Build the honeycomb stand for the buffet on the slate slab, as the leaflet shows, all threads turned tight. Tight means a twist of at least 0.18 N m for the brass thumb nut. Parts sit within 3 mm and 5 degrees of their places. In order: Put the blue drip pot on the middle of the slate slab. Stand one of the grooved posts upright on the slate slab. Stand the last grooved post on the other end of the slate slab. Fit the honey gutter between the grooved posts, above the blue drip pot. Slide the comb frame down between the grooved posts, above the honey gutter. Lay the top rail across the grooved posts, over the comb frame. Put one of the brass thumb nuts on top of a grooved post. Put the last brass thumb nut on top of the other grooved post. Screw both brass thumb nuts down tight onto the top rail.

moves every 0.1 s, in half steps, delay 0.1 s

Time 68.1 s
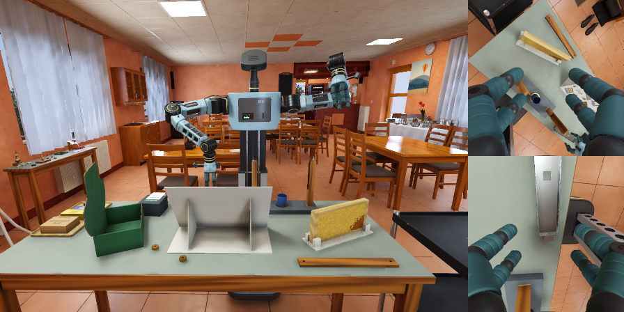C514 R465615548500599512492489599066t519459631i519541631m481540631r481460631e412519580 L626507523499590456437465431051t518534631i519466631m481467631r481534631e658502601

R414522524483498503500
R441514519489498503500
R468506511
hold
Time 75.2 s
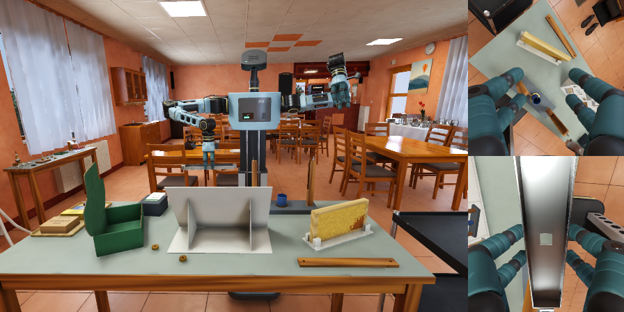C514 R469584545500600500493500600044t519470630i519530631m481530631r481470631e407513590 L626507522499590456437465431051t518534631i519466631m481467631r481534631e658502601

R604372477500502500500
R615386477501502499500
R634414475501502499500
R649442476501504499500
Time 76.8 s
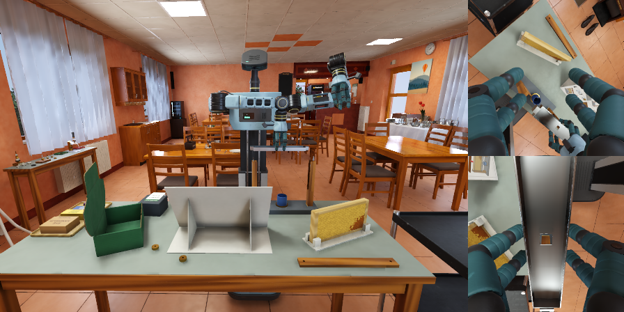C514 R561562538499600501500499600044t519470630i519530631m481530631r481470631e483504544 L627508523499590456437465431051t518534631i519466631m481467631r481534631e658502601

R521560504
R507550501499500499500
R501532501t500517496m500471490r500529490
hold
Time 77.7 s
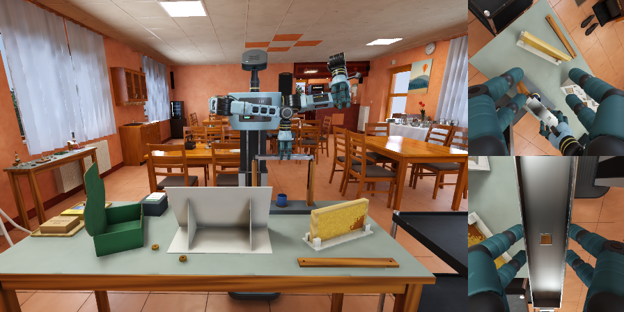C514 R566573539500600501501499600044t519470630i519530631m481530631r481470631e489509545 L627507523499590456437465431051t518534631i519466631m481467631r481534631e658502601

hold
R494498503
hold
hold
hold
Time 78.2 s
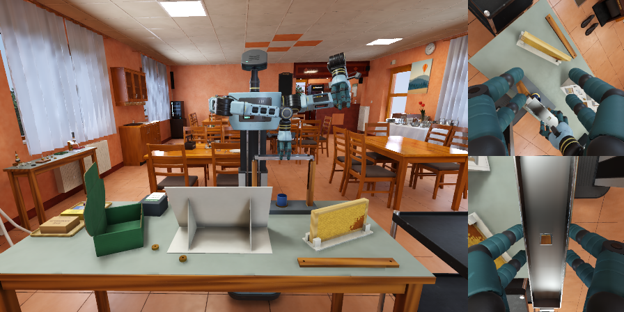C514 R565573539500600501501499600044t519470630i519530631m481530631r481470631e489509545 L627507523499590456437465431051t518534631i519466631m481467631r481534631e658502601

hold
R497500503
R497504503
R499508504
R497510503
R497512503
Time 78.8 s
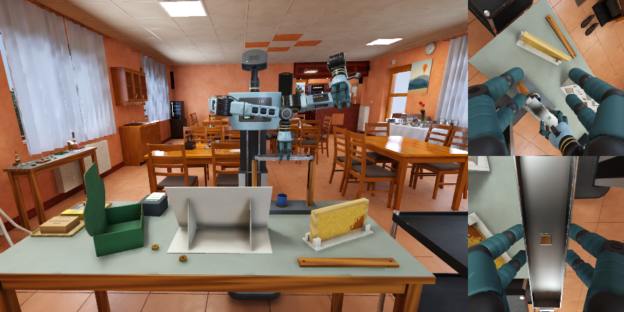C514 R565574539500600501501499600044t519470630i519530631m481530631r481470631e489510545 L627507522499590456437465431051t518534631i519466631m481467631r481534631e658502601

R497512503
R497512503
R497512503
R497512503
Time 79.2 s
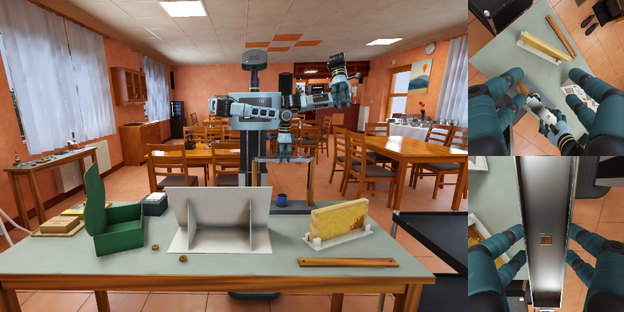C514 R565576539500600501501499600044t519470630i519530631m481530631r481470631e489511545 L627507522499590456437465431051t518534631i519466631m481467631r481534631e658502601

R497510503
R497508503
hold
hold
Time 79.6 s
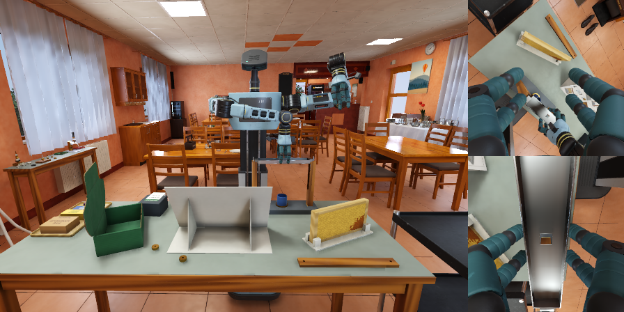C514 R565578539500600501501499600044t519470630i519530631m481530631r481470631e489512545 L627507522499590456437465431051t518534631i519466631m481467631r481534631e658502601

hold
hold
R499488501
R499478501
R497470503
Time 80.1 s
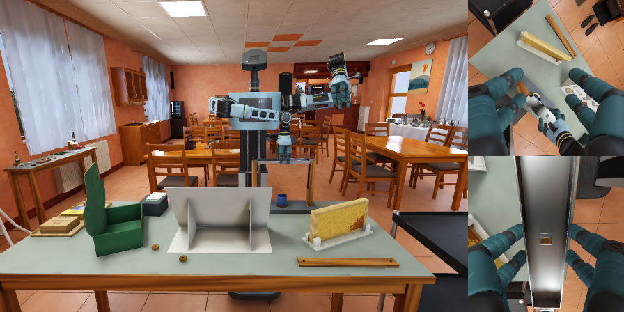C514 R565578539500600501501499600044t519470630i519530631m481530631r481470631e489512545 L627507522499590456437465431051t518534631i519466631m481467631r481534631e658502601

R497472503
R497480503
R497488503
Rt500516497i500471490
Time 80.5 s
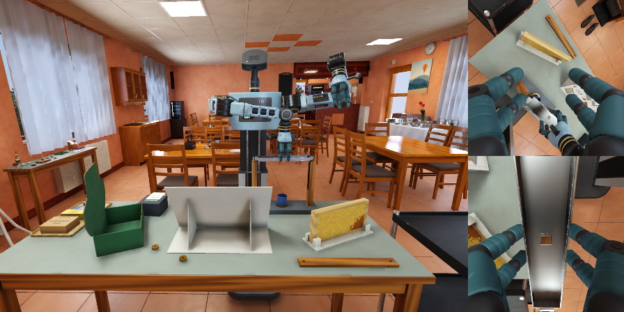C514 R565574539500600501501499600044t519470630i519530631m481530631r481470631e489510545 L627507523499590456437465431051t518534631i519466631m481467631r481534631e658502601

hold
hold
hold
R500498503497500500500
R503500503
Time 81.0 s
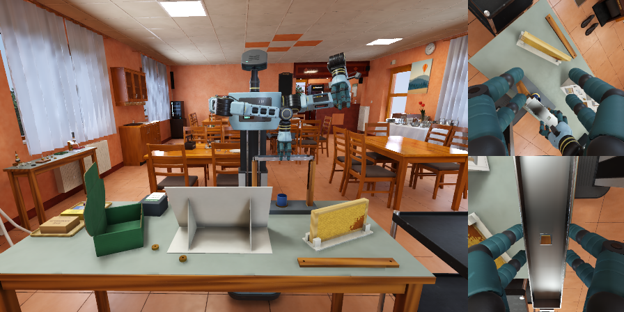C514 R565574539500600501501499600044t519470631i519530631m481530631r481470631e489510545 L627507522499590456437465431051t518534631i519466631m481467631r481534631e658502601

R503504503
R500506503
R497510503
R497510503
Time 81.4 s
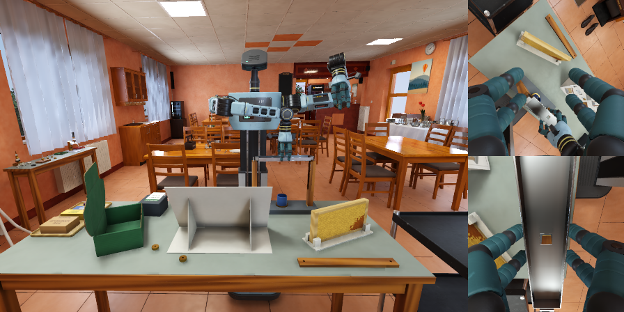C514 R566575539500600499501501600044t519470631i519530631m481530631r481470631e490510545 L627507523499590456437465431051t518534631i519466631m481467631r481534631e658502601

R497512503
R497512503
R497512503
R497512503
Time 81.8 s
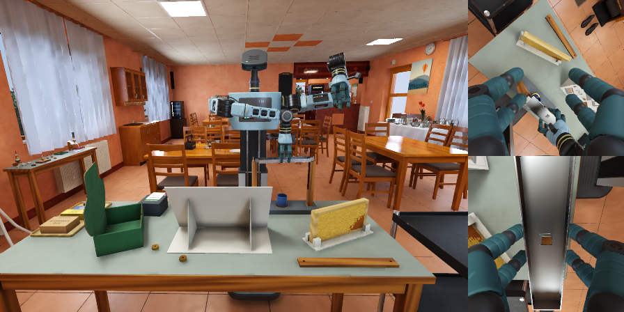C514 R566577539500600500501500600044t519470631i519530631m481530631r481470631e490511545 L627507522499590456437465431051t518534631i519466631m481467631r481534631e658502601

hold
hold
hold
hold
R497492503
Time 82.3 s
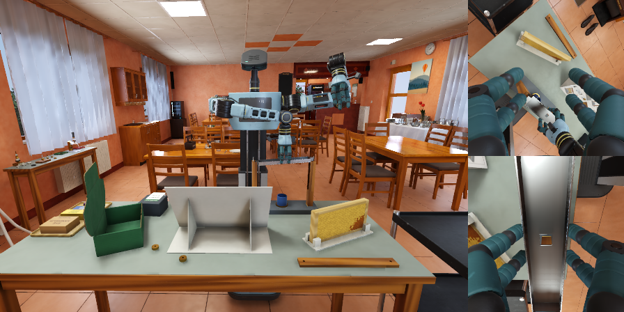C514 R566578539501600499501501600044t519470631i519530631m481530630r481470631e489512545 L627507523499590456437465431051t518534631i519466631m481467631r481534631e658502601

R497482503
R497476503
R499474501
R499480501499500501500
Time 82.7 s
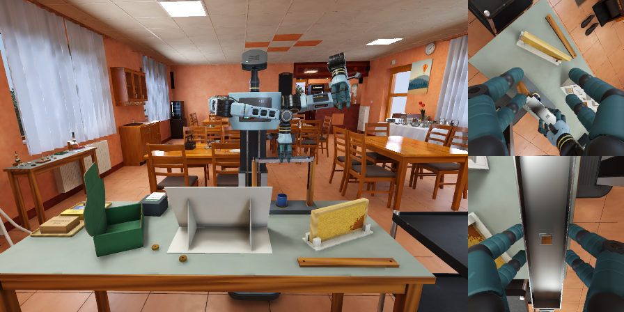C514 R566576539501600499501501600044t519470631i519530631m481530630r481470631e489511545 L627508522499590456437465431051t518534631i519466631m481467631r481534631e658502601

hold
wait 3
R497498503
R496500504499500501500
R494502503
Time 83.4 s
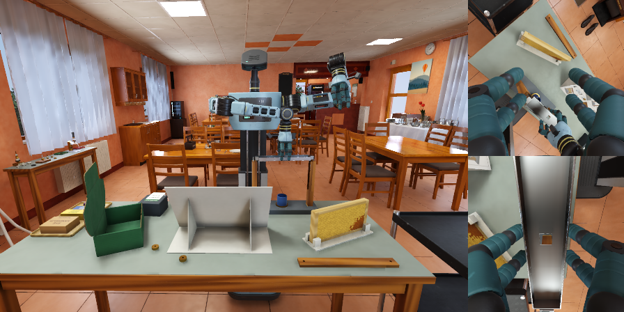C514 R566574539500600499501501600044t519470631i519530631m481530630r481470631e490510545 L627507522499590456437465431051t518534631i519466631m481467631r481534631e658502601

R494504503
R496506504
R497510503
R497512503
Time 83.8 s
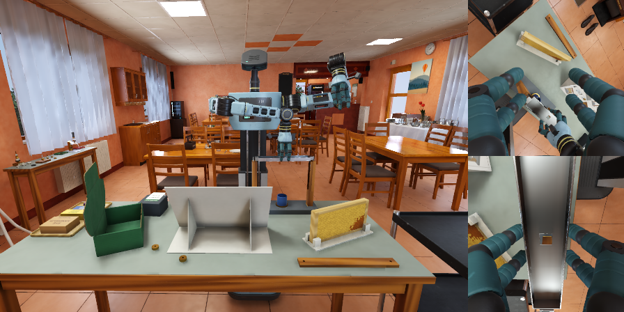C514 R565575539499600498501502600044t519470631i519530631m481530630r481470631e490510545 L627507523499590456437465431051t518534631i519466631m481467631r481534631e658502601

R497512503
R497512503
R497510503
R497508503
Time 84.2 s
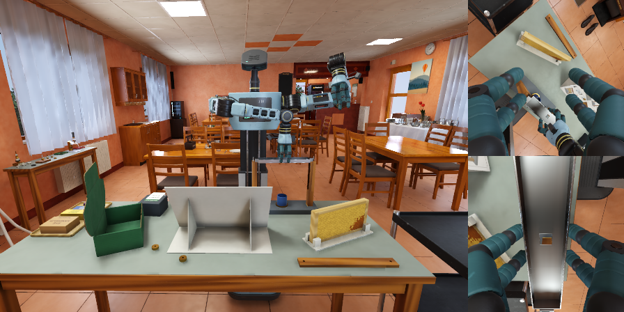C514 R565577539499600499501501600044t519470631i519530631m481530630r481470631e490511545 L627507522499590456437465431051t518534631i519466631m481467631r481534631e658502601

hold
hold
hold
hold
